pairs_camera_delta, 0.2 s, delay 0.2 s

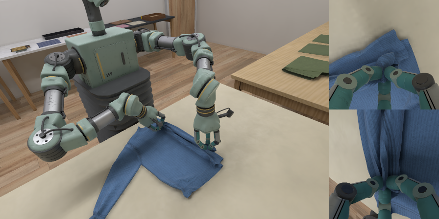R -20 68 868, 50 37 78, -80 53 27, 3, tips 0 -8 147, 9 6 147, -8 6 148. L 163 135 679, 17 84 51, 69 27 -67, 3, tips 0 9 147, 8 -6 148, -9 -4 148. Base. Camera 601, -8 -80 -59

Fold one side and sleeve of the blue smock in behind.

R: position x=+1 y=-1 z=+1 grip=+24 thumb thumb_x=+0 thumb_y=+24 thumb_z=-16 index index_x=-28 index_y=-17 index_z=-23 middle middle_x=+29 middle_y=-18 middle_z=-25 | L: position x=-4 y=+13 z=-2 rotation rx=-0.2 ry=+2.5 rz=+1.1 grip=+25 thumb thumb_x=+0 thumb_y=-24 thumb_z=-15 index index_x=-30 index_y=+18 index_z=-24 middle middle_x=+31 middle_y=+17 middle_z=-25
